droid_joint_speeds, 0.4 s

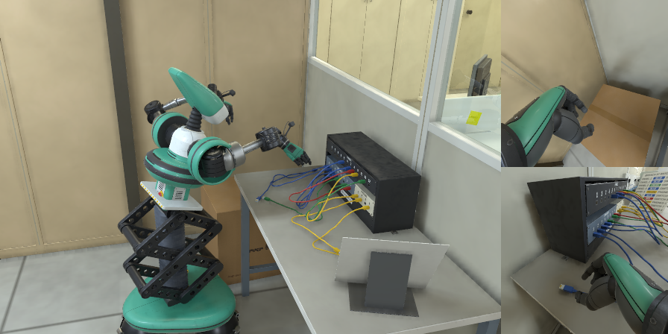R joints 117 -3 -118 59 -116 95 -11, 713 -56 821, 64 -9 -77, -7 -100 5, 14, tips 15 26 124, 15 67 125, 7 43 73, -10 40 66, -21 39 59. L joints 107 88 -63 129 -109 92 -99, 490 345 962, 14 -17 -98, -76 -65 0, 14, tips 15 -27 124, 15 -68 126, 6 -43 74, -10 -40 66, -21 -39 59. Torso joints 117. Base. Camera -694 -1768 1776, 48 77 -41, 85 -53 0

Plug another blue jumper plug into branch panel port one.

[-0.07, -0.01, 0.06, -0.09, -0.09, 0.00, -0.05, 0.85, 0.000, 0.000, 0.000, 0.000, 0.000, 0.000, 0.000, 0.000, 0.000, 0.000, 0.000, 0.000, 0.000, 0.000, 0.000, 0.00, 0.00, 0.00, 0.00, 0.00, 0.01, 0.00, 0.86, 0.000, 0.000, 0.000, 0.000, 0.000, 0.000, 0.000, 0.000, 0.000, 0.000, 0.000, 0.000, 0.000, 0.000, 0.000, -0.001, 0.000, 0.000, 0.000]
